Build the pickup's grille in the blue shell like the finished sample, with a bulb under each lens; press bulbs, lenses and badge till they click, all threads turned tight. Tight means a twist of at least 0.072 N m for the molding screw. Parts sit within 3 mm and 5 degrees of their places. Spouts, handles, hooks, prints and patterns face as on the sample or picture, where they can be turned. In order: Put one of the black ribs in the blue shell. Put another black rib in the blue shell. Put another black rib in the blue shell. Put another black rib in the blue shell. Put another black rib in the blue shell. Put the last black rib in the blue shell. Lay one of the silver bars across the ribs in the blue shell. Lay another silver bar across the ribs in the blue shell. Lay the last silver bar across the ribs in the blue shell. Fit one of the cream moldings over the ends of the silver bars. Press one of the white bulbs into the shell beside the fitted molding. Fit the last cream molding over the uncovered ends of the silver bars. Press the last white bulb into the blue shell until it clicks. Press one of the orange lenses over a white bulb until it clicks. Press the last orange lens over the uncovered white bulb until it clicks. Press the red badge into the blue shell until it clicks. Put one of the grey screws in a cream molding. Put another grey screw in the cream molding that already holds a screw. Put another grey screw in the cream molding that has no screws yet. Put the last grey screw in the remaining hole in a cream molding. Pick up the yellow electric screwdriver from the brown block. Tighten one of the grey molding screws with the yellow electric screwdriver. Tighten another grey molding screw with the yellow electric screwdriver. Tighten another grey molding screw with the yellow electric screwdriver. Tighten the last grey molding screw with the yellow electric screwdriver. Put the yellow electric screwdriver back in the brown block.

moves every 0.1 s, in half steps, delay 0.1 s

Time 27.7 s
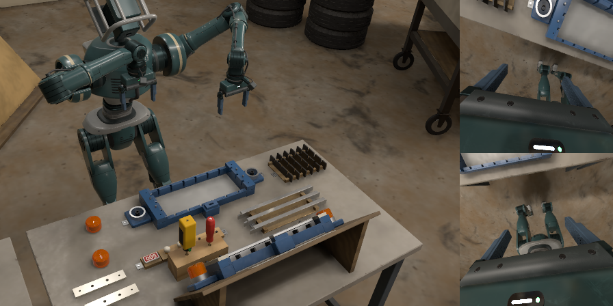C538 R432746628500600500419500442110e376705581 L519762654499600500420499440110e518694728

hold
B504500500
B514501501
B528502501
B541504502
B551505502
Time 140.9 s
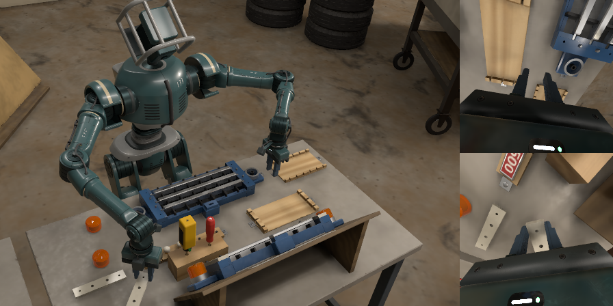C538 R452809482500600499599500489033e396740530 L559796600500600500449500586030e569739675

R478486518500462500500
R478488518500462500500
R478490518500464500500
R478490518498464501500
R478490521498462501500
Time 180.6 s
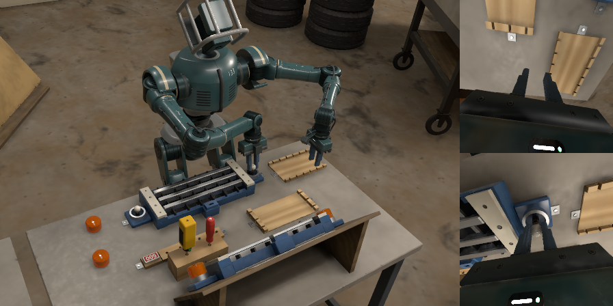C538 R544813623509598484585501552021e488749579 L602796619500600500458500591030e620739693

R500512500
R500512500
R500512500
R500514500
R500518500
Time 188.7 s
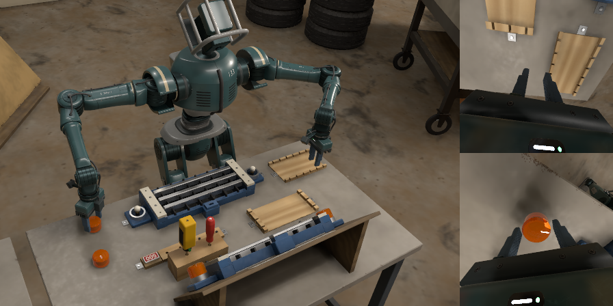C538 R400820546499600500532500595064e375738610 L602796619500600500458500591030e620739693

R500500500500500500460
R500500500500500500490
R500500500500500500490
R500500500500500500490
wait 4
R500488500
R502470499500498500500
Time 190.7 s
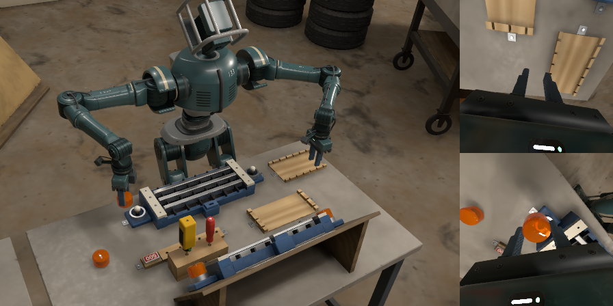C538 R431799558498600499503501600052e377738606 L602796619500600500458500591030e620739693

R527548510
R510534503
R500518500
R498508501
hold
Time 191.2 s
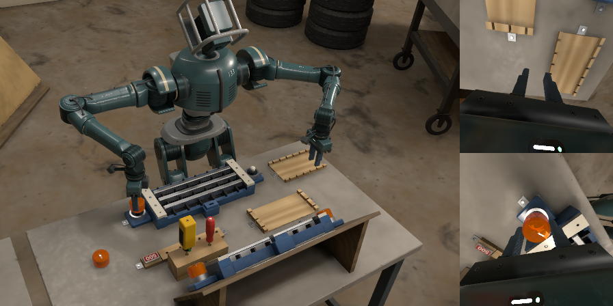C538 R436808560499600500498500600052e378739603 L602796619500600500458500591030e620739693

hold
R500500500
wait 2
R500504500
R500508500
R499510498
R499510498
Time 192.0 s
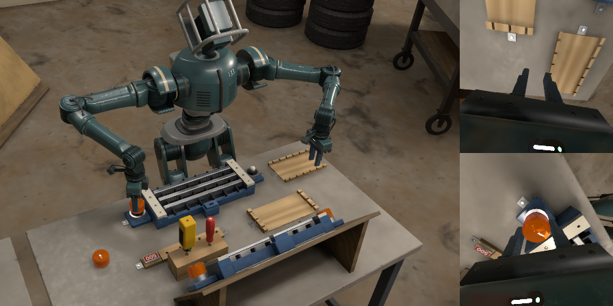C538 R436809560499600500498500600052e378739603 L602796619500600500458500591030e620739693

R500512500
R500512500
R500512500
R500512500
R500512500
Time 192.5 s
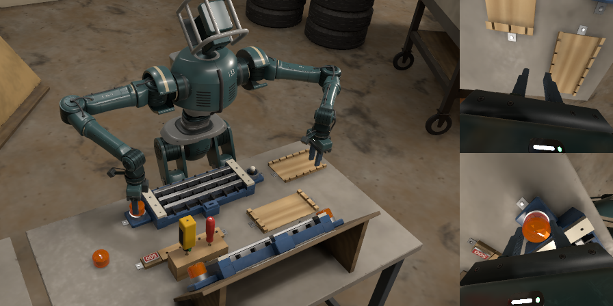C538 R436812560499600500498500600052e379739603 L602796619500600500458500591030e620739693

R500510500
R500514500
R500520500
R500524500
R500528500
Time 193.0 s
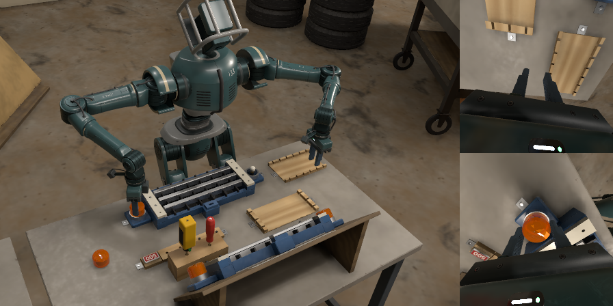C538 R436813560499600500499500600052e379739602 L602796620500600500458500591030e620739693

R500534500
R500538500
R499502498
hold
hold
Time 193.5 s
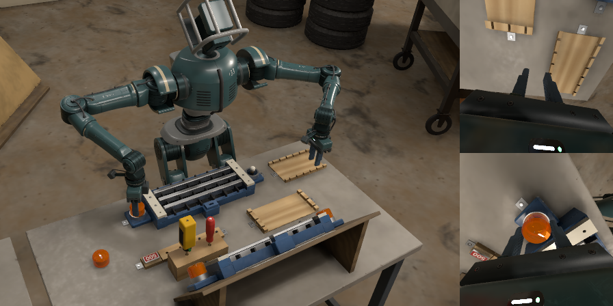C538 R436814560499600500499500600053e379739602 L602796619500600500458500591030e620739693

hold
hold
hold
R501498502
hold
hold
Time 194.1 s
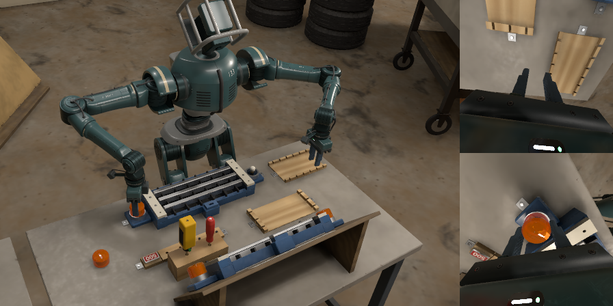C538 R436813560499600500498500600052e379739602 L602796619500600500458500591030e620739693

R500498500
hold
hold
R500494500
R500486500
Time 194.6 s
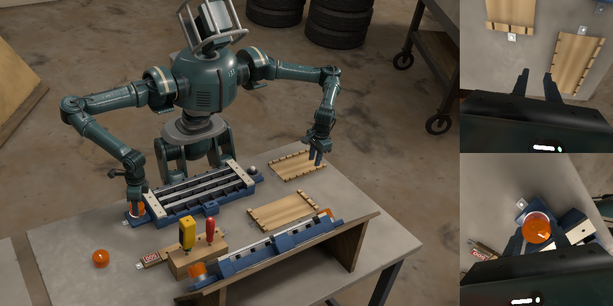C538 R436813560499600500498500600052e379739602 L602796619500600500458500591030e620739693

R500480500
R500480500
R500488500
hold
R500502500
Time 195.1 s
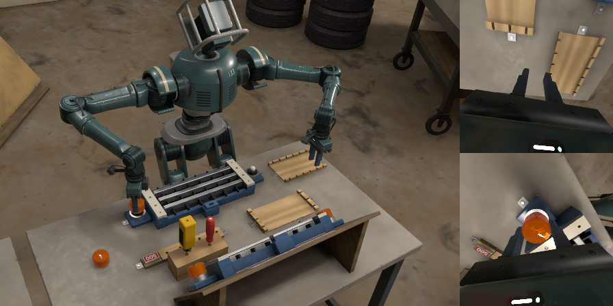C538 R436809560499600500498500600052e378739603 L602796619500600500458500591030e620739693

hold
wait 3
R500502500
R500508500
R500512500
R500512500
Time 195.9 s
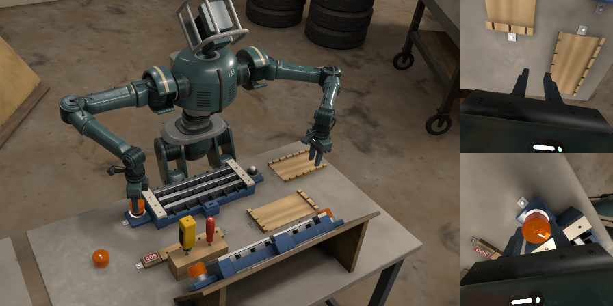C538 R436810560499600500498500600052e379739603 L602796619500600500458500591030e620739693

R500512500
R498512501
R498512501
R500512500
R502512499
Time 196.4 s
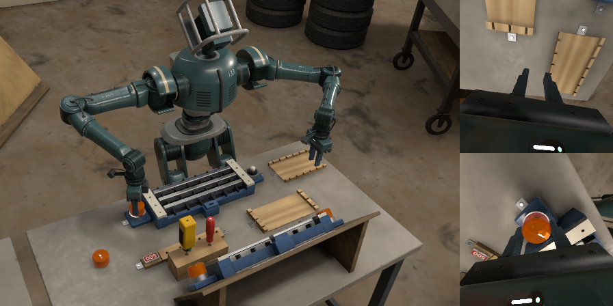C538 R436813560499600500498500600052e379739603 L602796619500600500458500591030e620739693

R500512500
R500516500
R500522500
R500526500
R500532500
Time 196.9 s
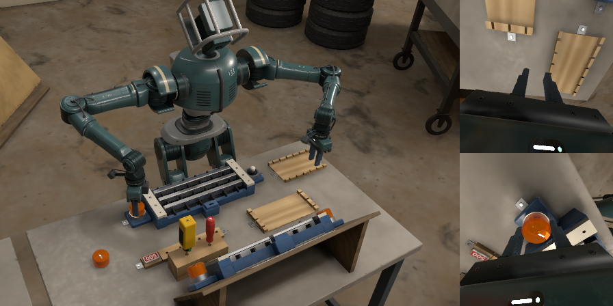C538 R436814560499600500499500600052e379739602 L602796620500600500458500591030e620739693

R500536500
R500504497
hold
hold
hold
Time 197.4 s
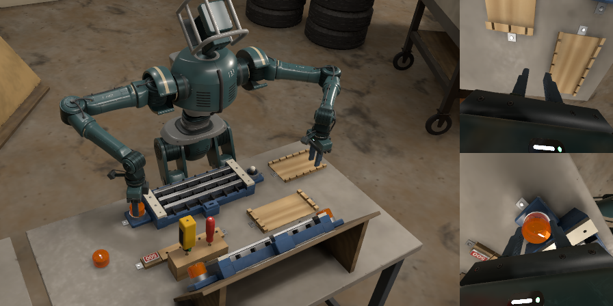C538 R436814559499600500499500600052e379739602 L602796619500600500458500591030e620739693

hold
hold
R500502503
R500500503
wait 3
R500486500
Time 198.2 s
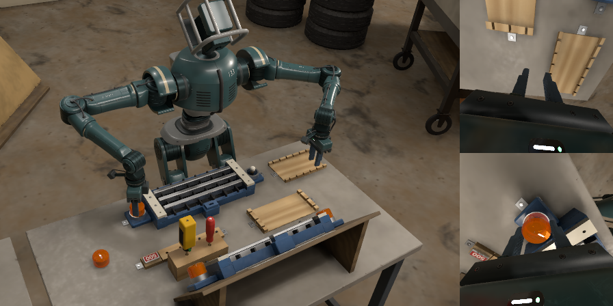C538 R436814560499600500498500600052e379739602 L602796619500600500458500591030e620739693

R500468500
R507442503
R517426510
R546436529
R573458546
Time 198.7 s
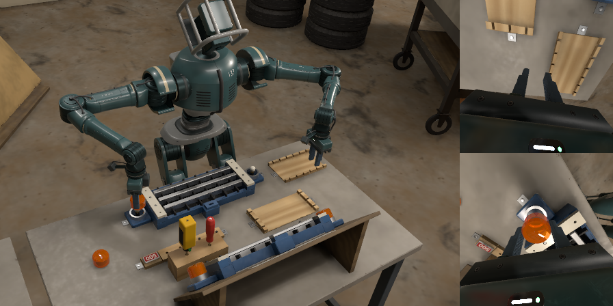C538 R438803561499600500498500600052e378738604 L602796619500600500458500591030e620739693

R591480555
R595492557
R595498560
R595500560e567508429
R594502558
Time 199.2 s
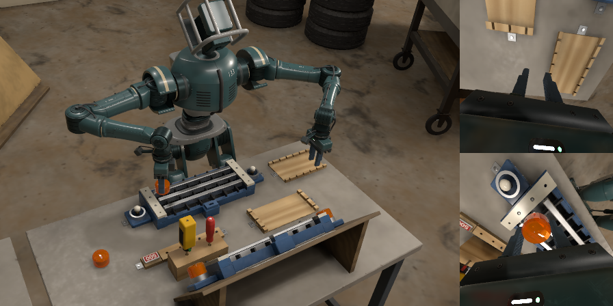C538 R461797574499600500498500600052e388741590 L602796619500600500458500591030e620739693

R595502557
R595502560 L500502500
R595500560
R594500558e620508450
R594500558e628504462
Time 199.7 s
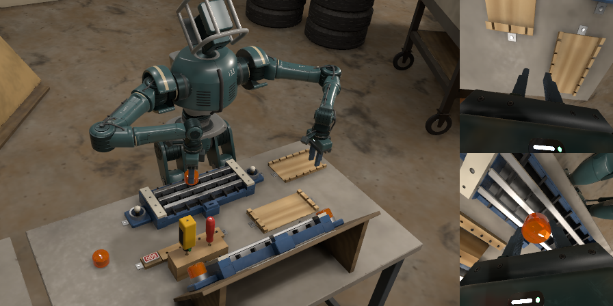C538 R488797591499600499498501600052e421745569 L602796619500600500458500591030e620739693

R594500558e629506473
R595500560500498497500e628508486
R595500560
R594500558
R594500558
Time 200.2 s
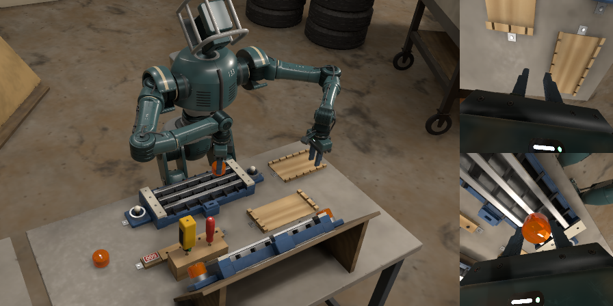C538 R511797604499600499498501600052e448746565 L602796619500600500458500591030e620739693

R594500558
R595504560
R593512556
R574532545
R552550531
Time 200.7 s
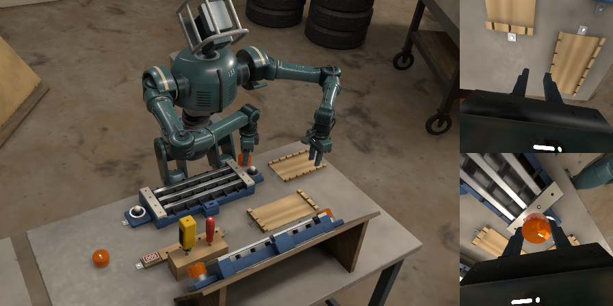C538 R536799619499600499498501600052e479747573 L602796619500600500458500591030e620739693

R526550516
R509536506
R500520500
hold
R500502500
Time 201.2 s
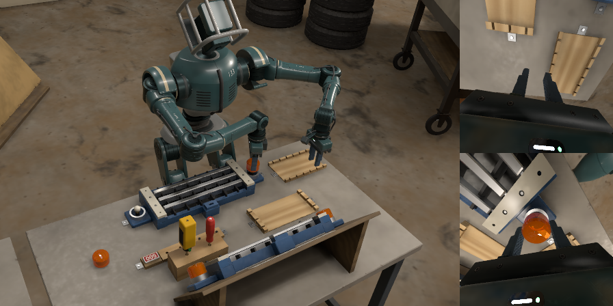C538 R544809623500600499498501600052e485752578 L602796619500600500458500591030e620739693

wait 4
R499502498
R500508500
R500512500
R500512500
R500512500
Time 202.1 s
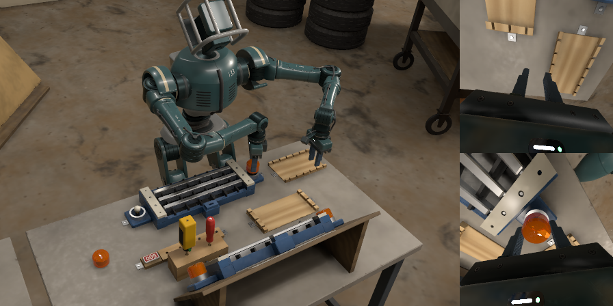C538 R544810623500600499498501600052e485753578 L602796619500600500458500591030e620739693

R500512500
R500510500
R500510500
R500512500
R500512500
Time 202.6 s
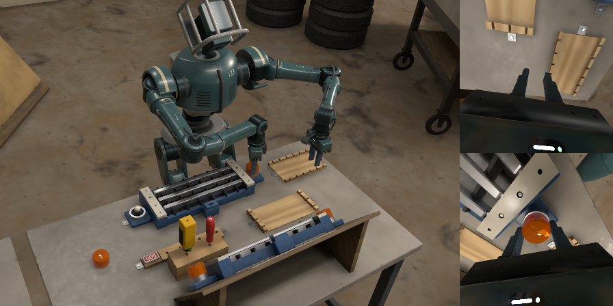C538 R544814623500600499497501600052e485755578 L602796619500600500458500591030e620739693

R500516500
R500520500
R500524500
R500530500
R500532500
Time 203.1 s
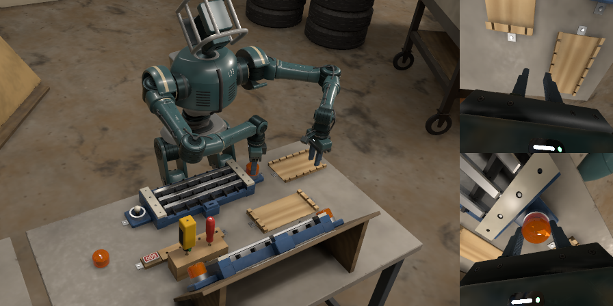C538 R544814623500600498498502600052e485755578 L602796619500600500458500591030e620739693

R500538500
R502500499
hold
R500500500
hold
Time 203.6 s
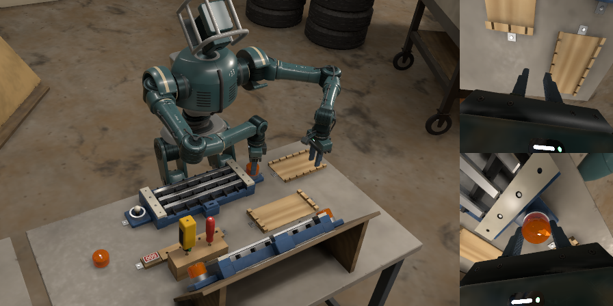C538 R544814623500600498498502600052e485755578 L602796619500600500458500591030e620739693

hold
hold
R500498500
hold
hold
R500498500500500500511
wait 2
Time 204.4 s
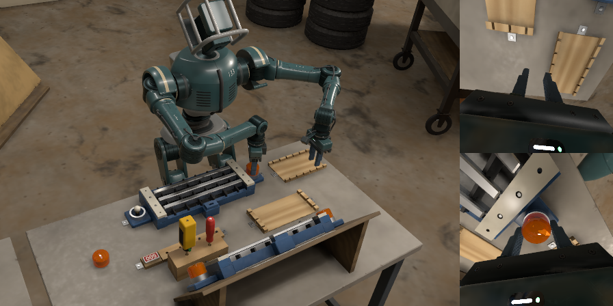C538 R544814623500600498498502600063e485755578 L602796619500600500458500591030e620739693

R500500500501500502500
R500494500
R500480500
R491464494
R479446481
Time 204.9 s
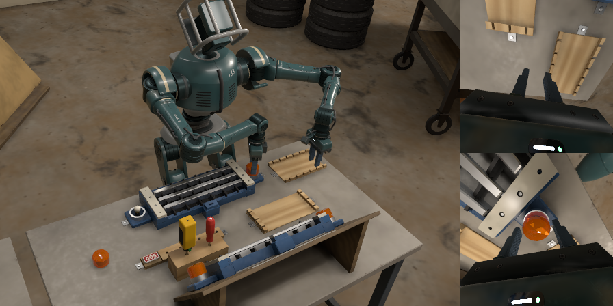C538 R543810623500600499498501600063e485753577 L602796619500600500458500591030e620739693

R457450462500500500513
R438468441
R424486429
R422494426
R420500427
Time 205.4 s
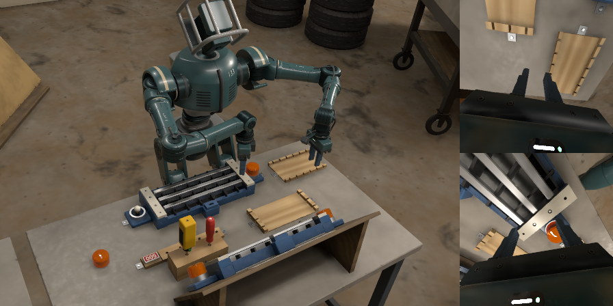C538 R527802608500600499498501600076e465748568 L602796619500600500458500591030e620739693

R420502427
R420502427
R420500427
R420500427
R423500427
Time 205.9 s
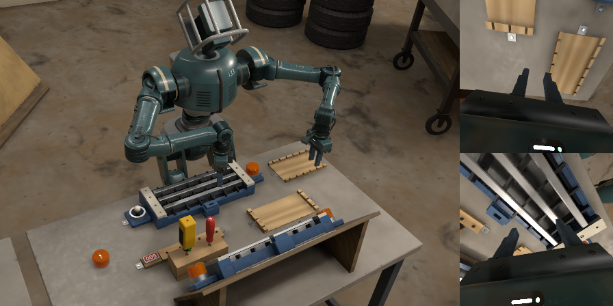C538 R505802589500600499498501600076e435747566 L602796619500600500458500591030e620739693

R422500426
R422500426
R420500427e412486532
R420500427e421484535
R422500426e425486537
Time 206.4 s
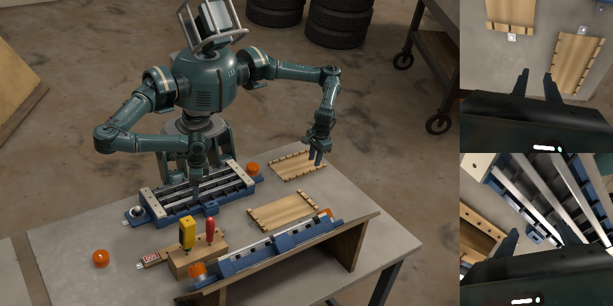C538 R486802572500600500498500600076e414745572 L602796619500600500458500591030e620739693

R420502427e435488537
R420500427
R422498426
R422500426 L500500500
R420500427
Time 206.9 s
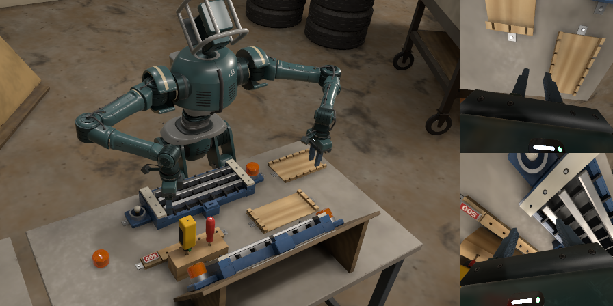C538 R465802553500600500498500600076e398742582 L602796619500600500458500591030e620739693

R420500427
R420500427
R422500426
R422500426
R421500429
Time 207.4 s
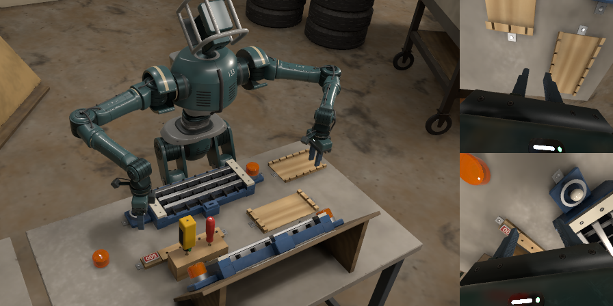C538 R443802534500600500498500600076e392741587 L602796619500600500458500591030e620739693

R421500429
R423504427
R422508426
R425518431
R437532440e531504475
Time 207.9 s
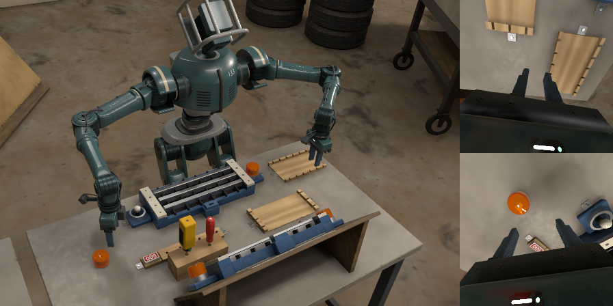C538 R422803515500600501498499600076e394742585 L602796619500600500458500591030e620739693

R457540457
R479536478
R494526492
R500512497
hold
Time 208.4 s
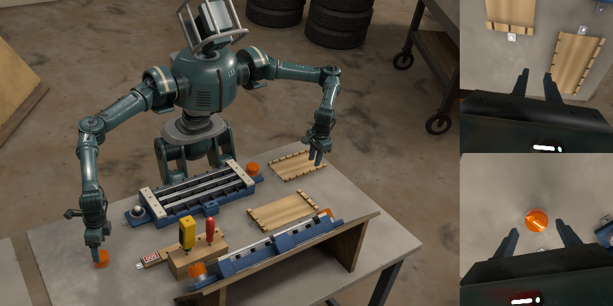C538 R414811508499600500498500600076e400744580 L602796619500600500458500591030e620739693

hold
hold
R500500500
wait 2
R500512500
R500522503
R500534503
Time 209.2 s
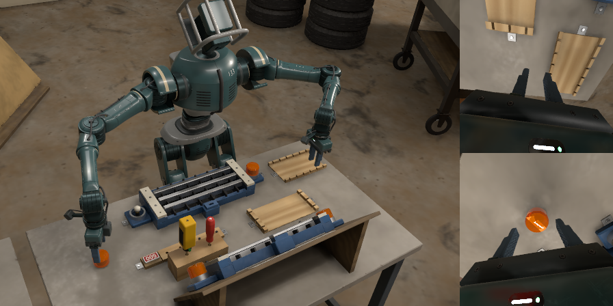C538 R414812508499600500498500600076e400744580 L602796619500600500458500591030e620739693

R500540500500500500487
R500534500
R501522502
hold
R500502500
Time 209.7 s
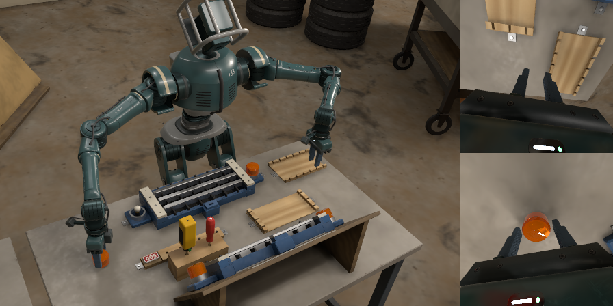C538 R414820508499600500498500600063e401747579 L602796619500600500458500591030e620739693

hold
R500500500500500500460
R500500500500500500460
R500500500500500500460
R500500500500500500460
R500500500500500500490
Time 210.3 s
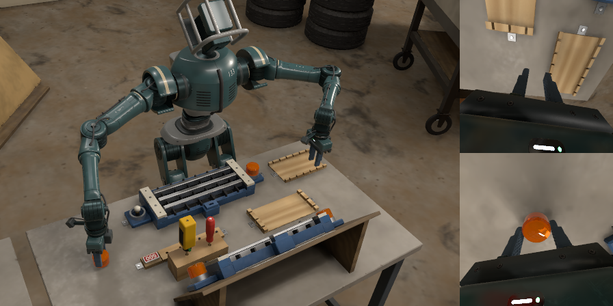C538 R414820508499600500498500600053e401747579 L602796619500600500458500591030e620739693

R500500500500500500490
R500500500500500500490
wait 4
R500486500
R500468503
R506440515
R513420532
R524422557
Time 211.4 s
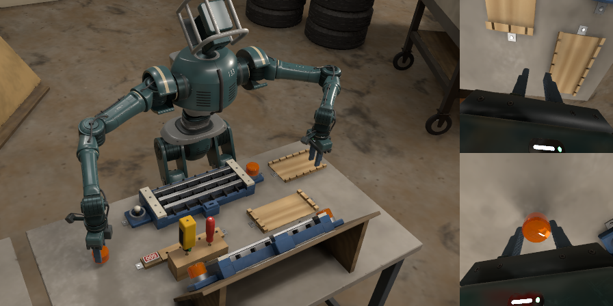C538 R414814509499600500498500600053e399745581 L602796619500600500458500591030e620739693

R532436578
R538454593
R541468601
R543482604
R545490606
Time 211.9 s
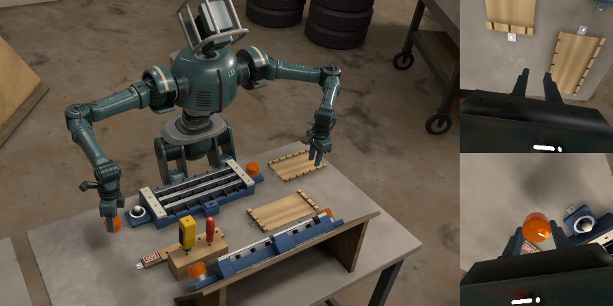C538 R423798530499600499498501600053e385739594 L602796619500600500458500591030e620739693

R546498608
R545510603
R537534585
R526554560
R515554534
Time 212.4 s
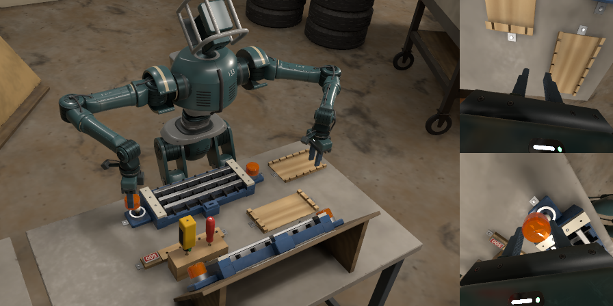C538 R434800555499600499498501600053e378738604 L602796619500600500458500591030e620739693

R505540511
R501520502
R500508500
R500502500
hold
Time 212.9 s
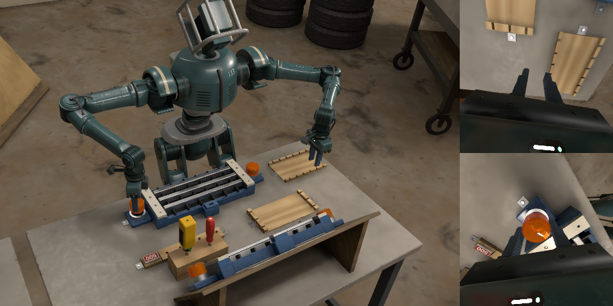C538 R436808560499600500498500600053e378738603 L602796619500600500458500591030e620739693

hold
hold
R500500500
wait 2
R500504500
R500508500
R500510500
R500512500
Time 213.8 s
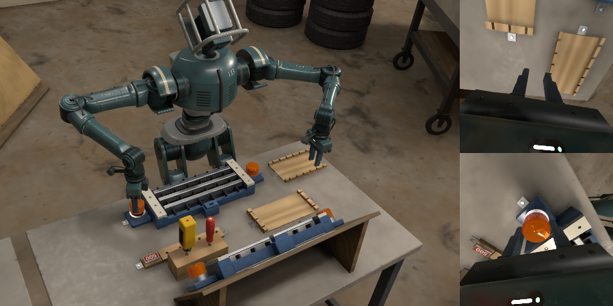C538 R436810560500600500498500600053e379738603 L602796619500600500458500591030e620739693

R500512500
R500512500
R500510500
R500510500
R500512500
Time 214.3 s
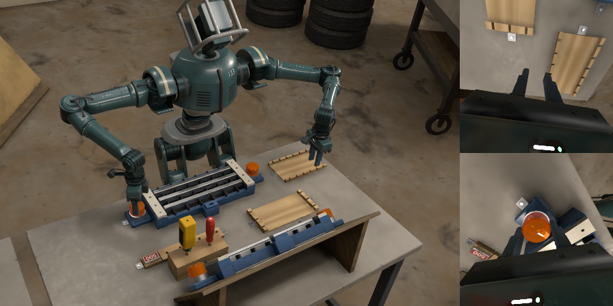C538 R436813560500600500498500600053e379738603 L602796619500600500458500591030e620739693

R500516500
R500520500
R500524500
R500528500
R500532500
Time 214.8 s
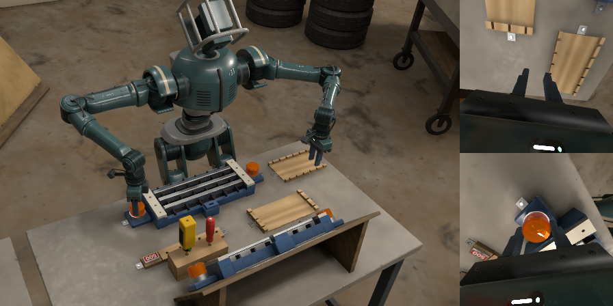C538 R436813560499600500498500600053e379738602 L602796620500600500458500591030e620739693

R500538500
R499504496
R499500498
hold
hold
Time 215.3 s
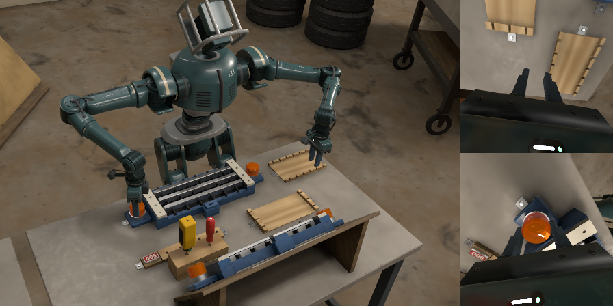C538 R436814560499600500498500600053e379738602 L602796619500600500458500591030e620739693

hold
hold
R500496500
hold
hold
R500500500500500500500
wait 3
R500500500500500500510
hold
hold
